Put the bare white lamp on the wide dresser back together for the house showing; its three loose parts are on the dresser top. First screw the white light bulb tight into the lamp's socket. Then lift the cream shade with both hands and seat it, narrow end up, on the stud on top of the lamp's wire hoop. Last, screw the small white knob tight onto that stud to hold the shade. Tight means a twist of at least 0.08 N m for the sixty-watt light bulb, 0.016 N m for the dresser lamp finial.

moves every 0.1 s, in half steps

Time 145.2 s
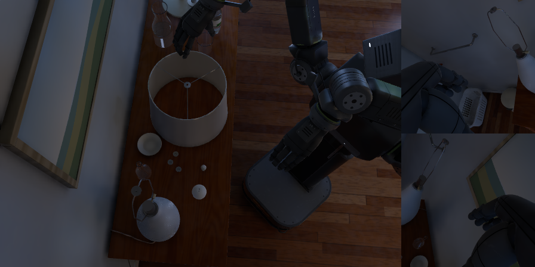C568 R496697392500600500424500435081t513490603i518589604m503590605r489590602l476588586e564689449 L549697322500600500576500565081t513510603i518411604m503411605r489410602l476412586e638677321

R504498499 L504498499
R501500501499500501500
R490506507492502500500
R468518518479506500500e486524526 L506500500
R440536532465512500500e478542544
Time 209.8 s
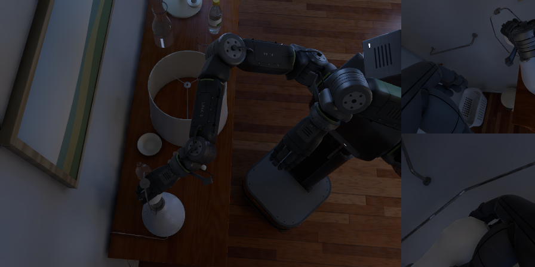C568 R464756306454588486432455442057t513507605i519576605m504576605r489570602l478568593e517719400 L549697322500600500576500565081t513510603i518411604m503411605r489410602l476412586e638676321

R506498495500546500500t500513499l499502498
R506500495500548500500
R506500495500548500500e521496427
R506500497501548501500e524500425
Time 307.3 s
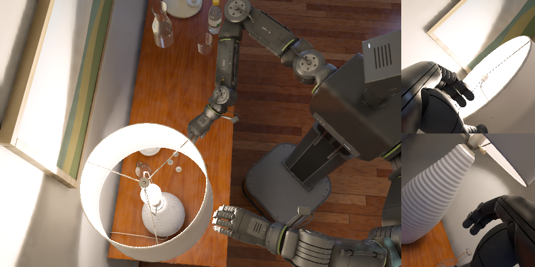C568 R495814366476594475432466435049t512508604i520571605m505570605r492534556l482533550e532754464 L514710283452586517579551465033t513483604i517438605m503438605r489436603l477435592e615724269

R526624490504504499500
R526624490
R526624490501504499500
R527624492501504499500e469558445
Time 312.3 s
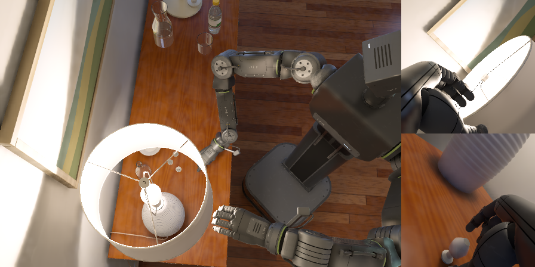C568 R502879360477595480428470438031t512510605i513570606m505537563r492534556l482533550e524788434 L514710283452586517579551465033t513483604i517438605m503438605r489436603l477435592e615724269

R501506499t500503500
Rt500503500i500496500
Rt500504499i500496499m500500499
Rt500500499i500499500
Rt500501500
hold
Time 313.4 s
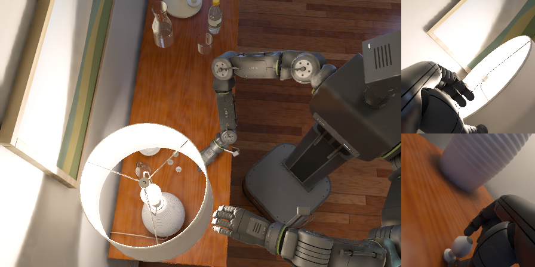C568 R502880360477595480428470438022t513515605i513563605m505537562r491534555l482533550e524789433 L514710283452586517579551465033t513483604i517438605m503438605r489436603l477435592e615724269

Rt500501500i500499500r501500500
Rt500505499i500495499
Rt500499500i500501500
Rt500504500i500496500
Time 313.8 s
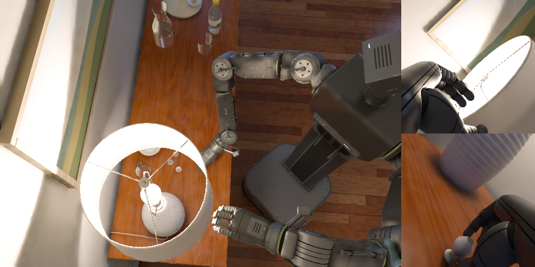C568 R502881360477595480428470438016t513519604i513559605m505537562r492534555l483533550e524790433 L514710283452586517579551465033t513483604i517438605m503438605r489436603l477435592e615724269

Rm500500501
Rt500504500
Rt500504500i500496500
Rt500499500i500496500
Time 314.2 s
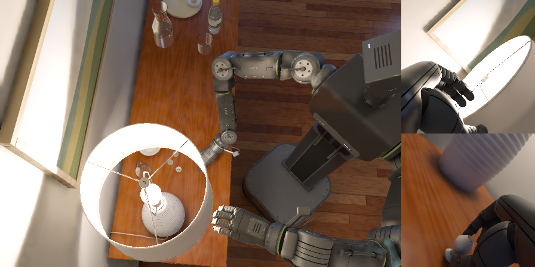C568 R502881360477595480428470438012t513522604i513557605m505537563r492534555l483533550e524790433 L514710283452586517579551465033t513483604i517438605m503438605r489436603l477435592e615724269

Rt500502499i500497499
Rt501507498i501494498m500500498r499500498l500500499
Rt501513497i501491497m500500497l500500498
Rr500500497
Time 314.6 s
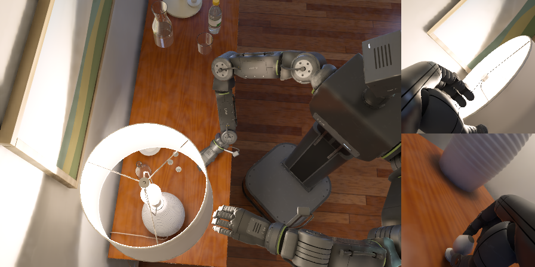C568 R502881360477595480428470438010t513523604i513555605m505537561r492534554l482533549e524790433 L514710283452586517579551465033t513483604i517438605m503438605r489436603l477435592e615724269

Ri501491498m500500497l500500498
Rm500500497r500500498l501500498
Rr500500498
Rm500500497r500500498l500500498
hold
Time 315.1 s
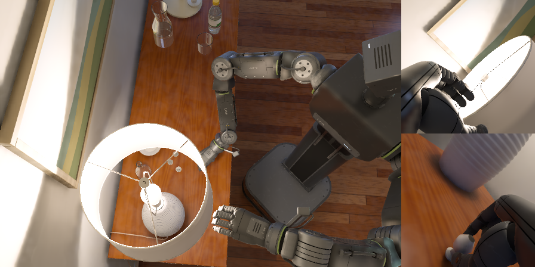C568 R502881360477595480428470438010t513524604i513555605m505537556r492533551l482533546e524790433 L514710283452586517579551465033t513483604i517438605m503438605r489436603l477435592e615724269

R503494500m500500497r500500498l500500498
R503486500
R501470501
R501452501i502490497m500501498r500501498l500501499e489470515
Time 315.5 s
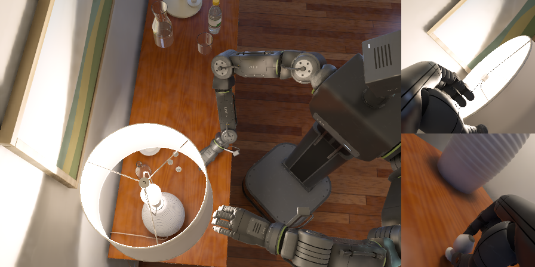C568 R502878360477595480428470438010t513524604i513555605m505537554r492533549l482533544e524788434 L514710283452586518579551465033t513483604i517438605m503438605r489436603l477435592e615724269

R500430503e486454523
R498408504e487444533
R493390507e492434545
R490378509499500501500e497430551
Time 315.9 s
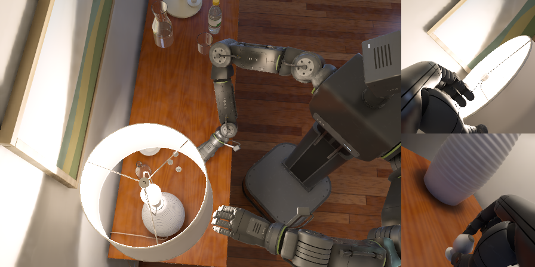C568 R501861361477595480427470438010t513523604i514555605m505538553r492534548l482534544e521779440 L514710283452586518579551465033t513483604i517438605m503438605r489436603l477435592e615724269

R485372511r499501499l500501499e504428553
R482370510e510430553
R480368510499500501500e516432553
R479368513
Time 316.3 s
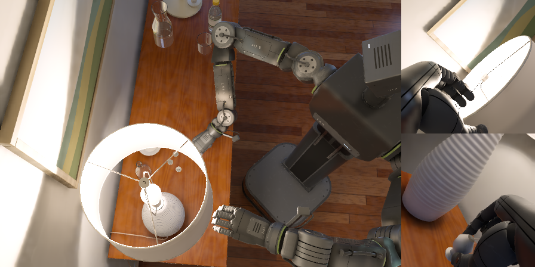C568 R497838363476595480428469439010t513523604i514555605m505538553r491535547l482535543e523766450 L514710283452586517579551465033t513483604i517438605m503438605r489436603l477435592e615724269

R479366513499502501500
R481366512
R481368512499500501500
R484368512499500501500
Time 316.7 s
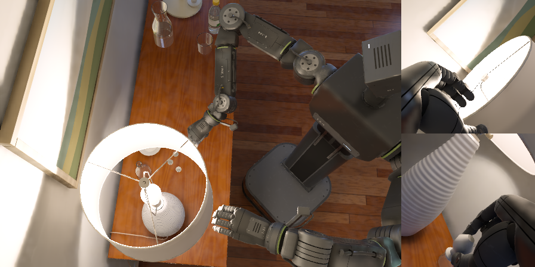C568 R493815365475595479427468439010t513523604i514555605m505538553r491535547l482535543e528757459 L514710283452586518579551465033t513483604i517438605m503438605r489436603l477435592e615724269

R485368511
R490368509499500501500
R492368510499500501500
R494366508
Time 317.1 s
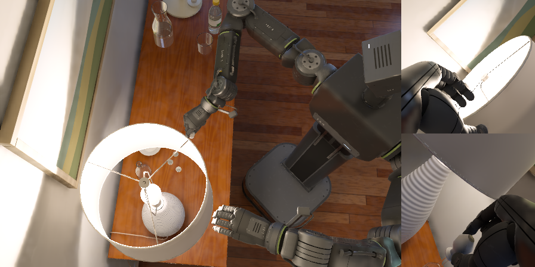C568 R490791367475594479427467440010t513523604i514555605m505538553r491535547l482535543e533752465 L514710283452586517579551465033t513483604i517438605m503438605r489436603l477435592e615724269

R498366507499502501500
R501366504
R504366504
R505366503499500501500
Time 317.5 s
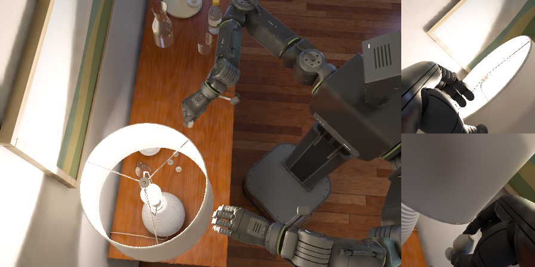C568 R490768368474594478427466441010t513523604i514554605m505538553r491535547l482535543e534750465 L514710283452586517579551465033t513483604i517438605m503438605r489436603l477435592e615724269

R505366503t502511497i500491497r500501500
R506366500
R506370497e463476456
R503380495e461472454
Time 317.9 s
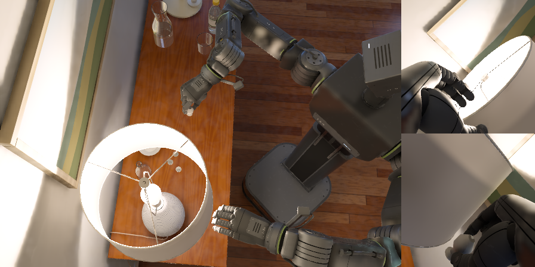C568 R490744368474594478427466441010t513524604i513555605m505538552r491536547l482535543e528747459 L514710283452586517579551465033t513483604i517438605m503438605r489436603l477435592e615724269

R500390492e468458456
R497392484499500501500e477438456
R491386478e485420457
R481384466e491406451
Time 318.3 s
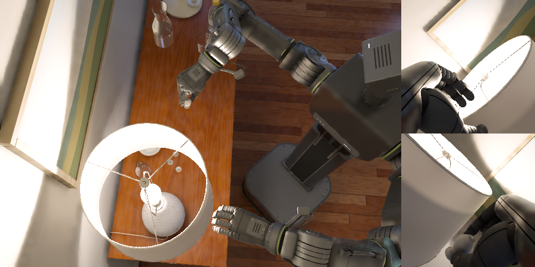C568 R488725365474594477427466441010t514524604i513555605m505538552r491536547l482535543e524737451 L514710283452586517579551465033t513483604i517438605m503438605r489436603l477435592e615724269

R467386452497500503500e496400442
R454400434496500504500e499402433
R443416419494500505500e499412421
R440436406e494426406
